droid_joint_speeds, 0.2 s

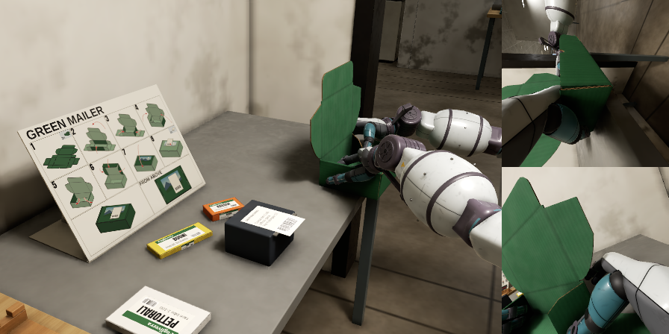R joints 53 24 -19 81 85 -37 7, 865 -113 29, 15 89 -44, 97 -6 22, 101, tips 24 -3 153, 30 118 155, 6 118 154. L joints 68 45 -55 104 39 -33 -46, 821 124 33, 81 9 -58, -11 99 -1, 9, tips 20 -57 152, 30 -85 154, 6 -87 154. Torso joints 432. Base. Camera 482 1243 596, 42 -80 -42, -88 -47 0

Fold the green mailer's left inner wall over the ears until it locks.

[0.00, 0.00, 0.00, 0.01, 0.00, 0.00, 0.00, 0.07, -0.006, -0.001, -0.004, 0.000, 0.000, 0.000, 0.000, 0.000, 0.000, 0.03, 0.04, 0.03, 0.09, 0.02, -0.08, 0.03, 0.92, -0.002, 0.011, 0.002, 0.000, -0.007, 0.001, 0.000, -0.006, 0.001, 0.000, 0.000, 0.000, 0.00]
